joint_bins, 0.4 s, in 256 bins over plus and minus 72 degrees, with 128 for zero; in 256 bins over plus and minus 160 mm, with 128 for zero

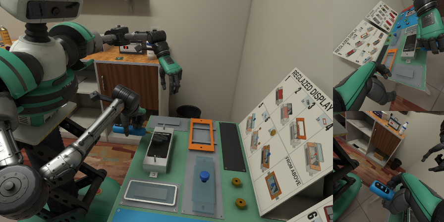R joints 62 43 -57 124 87 -75 -20, 361 -16 39, -11 0 -99, -2 100 0, 26, tips 15 26 123, 23 68 125, 6 68 125, -9 34 87, -21 39 94. L joints 90 74 -70 123 89 -61 3, 481 184 122, 1 0 -100, -70 71 -1, 42, tips 15 -18 124, 24 -75 125, 6 -76 125, -10 -40 66, -21 -39 60. Torso joints 171. Base. Camera 595 -656 513, -12 85 -51, 99 15 1

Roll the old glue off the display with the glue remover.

128 127 128 128 128 128 128 30 128 128 128 128 128 128 128 128 128 128 128 128 128 128 128 128 128 128 128 128 128 128 113 128 128 128 128 128 128 128 128 128 128 128 128 128 128 128 128 128 128 128
